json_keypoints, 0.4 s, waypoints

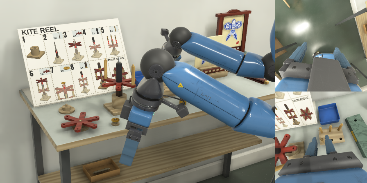R 493 -449 124, 34 -57 -75, -86 -51 0, 28. L 561 171 155, 26 -4 -97, -14 -99 0, 94. Base. Camera 525 1033 675, 2 -92 -40, -100 -3 1
{"right": {"points": [452.3, -379.7, 213.1, 513.7, -436.3, 123.6, 472.1, -460.9, 123.6]}, "left": {"points": [530.3, 175.9, 270.3, 553.1, 114.6, 154.7, 569.3, 227.4, 154.3]}, "base": [0.0, 0.0, 0.000]}

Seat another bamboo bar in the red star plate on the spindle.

{"right": {"points": [460.1, -393.9, 163.3, 521.5, -450.6, 73.8, 479.9, -475.1, 73.8]}, "left": {"points": [530.3, 175.8, 270.3, 553.1, 114.5, 154.7, 569.3, 227.3, 154.3]}, "base": [-0.1, 0.1, 0.000]}
